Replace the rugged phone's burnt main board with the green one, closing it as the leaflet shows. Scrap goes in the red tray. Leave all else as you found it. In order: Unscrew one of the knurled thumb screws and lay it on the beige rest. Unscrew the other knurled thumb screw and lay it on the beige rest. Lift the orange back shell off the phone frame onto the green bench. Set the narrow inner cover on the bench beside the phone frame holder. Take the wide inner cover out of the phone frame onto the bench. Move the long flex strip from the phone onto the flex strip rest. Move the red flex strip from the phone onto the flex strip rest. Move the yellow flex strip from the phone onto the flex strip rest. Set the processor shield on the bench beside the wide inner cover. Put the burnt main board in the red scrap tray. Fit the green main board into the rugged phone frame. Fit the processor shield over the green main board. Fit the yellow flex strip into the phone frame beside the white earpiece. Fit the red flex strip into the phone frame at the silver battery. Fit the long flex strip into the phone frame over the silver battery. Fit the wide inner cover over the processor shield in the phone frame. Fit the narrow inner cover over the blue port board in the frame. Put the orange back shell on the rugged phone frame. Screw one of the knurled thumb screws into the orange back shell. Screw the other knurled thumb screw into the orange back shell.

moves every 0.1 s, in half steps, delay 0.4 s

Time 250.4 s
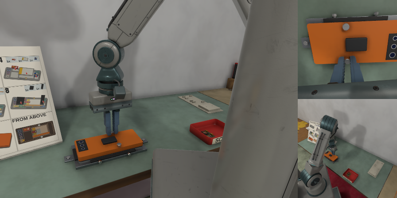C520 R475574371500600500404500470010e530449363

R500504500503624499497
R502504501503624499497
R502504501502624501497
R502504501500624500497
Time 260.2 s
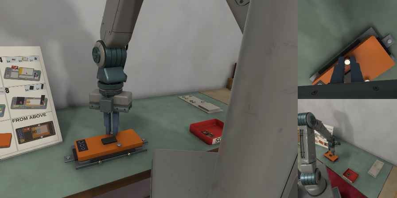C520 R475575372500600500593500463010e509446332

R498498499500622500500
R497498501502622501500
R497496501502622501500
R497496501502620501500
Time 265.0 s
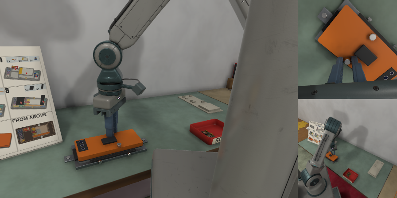C520 R475574371500600500475500403011e534452371

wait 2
R502502501500550500500
R502502501500600500500
R502500501502622501500
R502500501503624499500e473476451
R500500500503624499500
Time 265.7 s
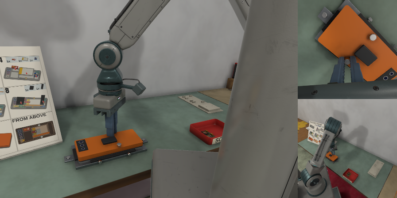C520 R475574371500600500471500404011e534452370

R500500500503622499500
R502500501503622499500
R502500501502622501500
R502500501502622501500
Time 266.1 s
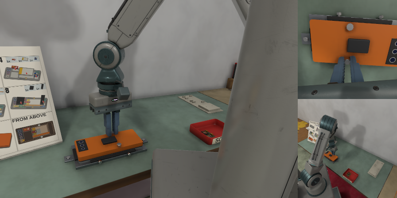C520 R475574371500600499408500461011e528448361

R502500501501618498500
R502500501501590498500
R502500501501560498500
R500500500500544500500
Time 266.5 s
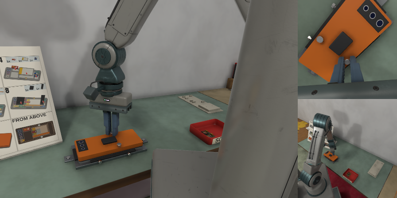C520 R475574371499600500412500547011e523446354

R500500500502540501500
R502500501502540501500e493494477
R502500501500546500500
R502500501501574498500
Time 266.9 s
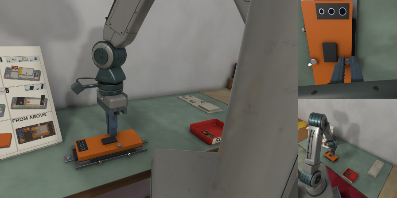C520 R475575371500600499454501589011e521445350

R500500500503602499500
R500498500502618501500
R500498500502622501500
R500498500502624501500
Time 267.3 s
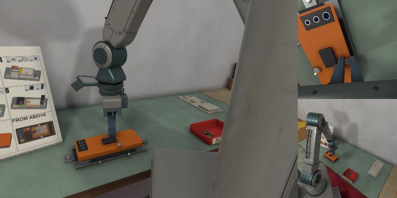C520 R475575371500600500486500599011e518445346

R500498500502624501500
R500498500502622501500
R500498500500622500500
R500498500501622498500
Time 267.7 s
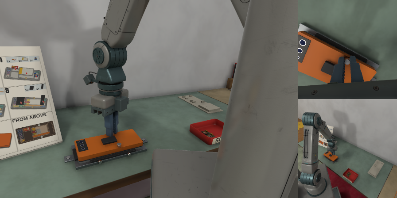C520 R475575371500600500566500575010e514445340

R500498500503622499500e476504456
R500496500502622501500
R500496500502618501500
R500502500500474500500
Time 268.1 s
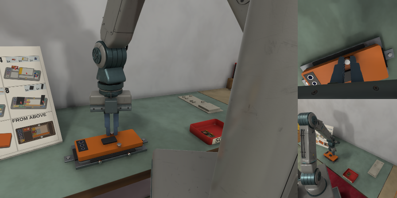C520 R475575371500600500600500495010e509446334

hold
hold
hold
hold
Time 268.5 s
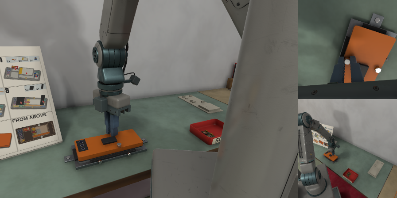C520 R475575371500600500568500426011e506447329

R500502500500548500500
R501502498500598500500
R501500498500620500500
R500500500500612500500
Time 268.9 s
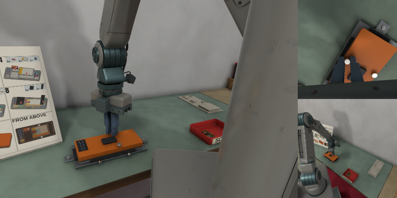C520 R475575371500600500588500452010e507446331

R500500500500572500500
R500500500500528500510
R500500500500506500505
R501500498
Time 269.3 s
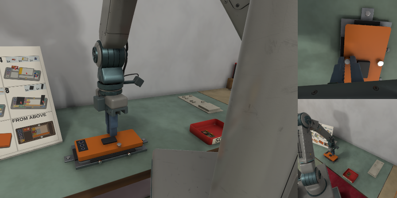C520 R475575371500600500540500408011e503448325

hold
hold
hold
R502500501
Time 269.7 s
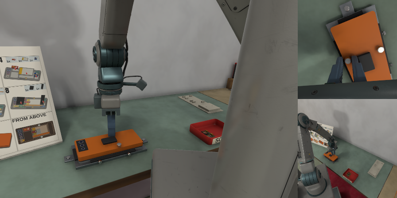C520 R475574372500600500518500402015e502449324

R502496501
R500488500
R501480498500498500500
R500466500500494500500e520484480
R503452499500488500540
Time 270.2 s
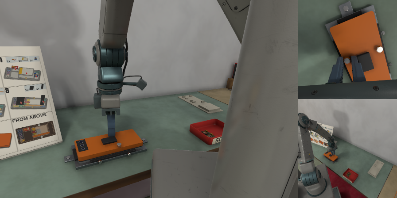C520 R475574371500600500519500402015e502448324

R503428499500466500540
R505412498500442500540
R508416497500424500500
R509430495499412497500
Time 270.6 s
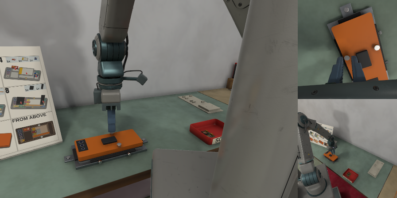C520 R475568371500600500522500402016e506445320

R509446495499408497500
R509458495498408499500
R507472494500410500500
R506484496500418500500
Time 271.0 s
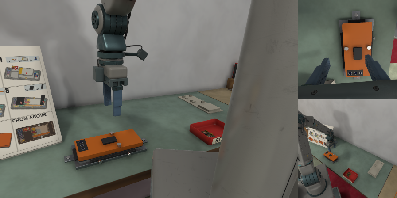C520 R476551371500600500562500421070e522437319

R505494498498448499500
R503500499
R500504500500498500500
hold
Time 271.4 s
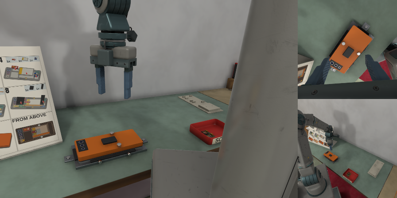C520 R478542369500600501597500477070e530434321

hold
R500502500
hold
hold
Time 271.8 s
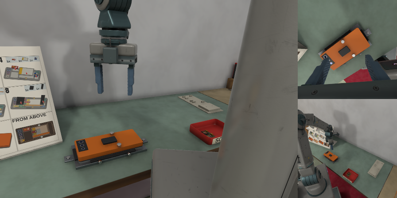C520 R478542369500600500600500492070e531433321

hold
hold
hold
hold
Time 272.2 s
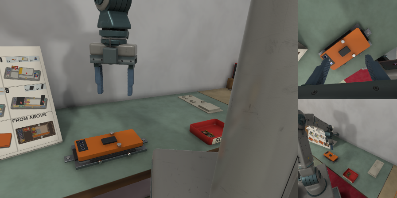C520 R478542369500600500600500492070e531433321

hold
hold
hold
hold
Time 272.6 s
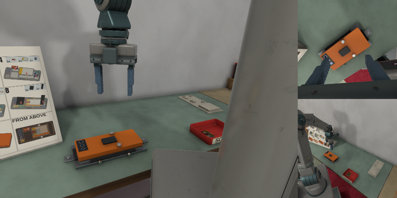C520 R478542369500600500600500492070e531433321

done
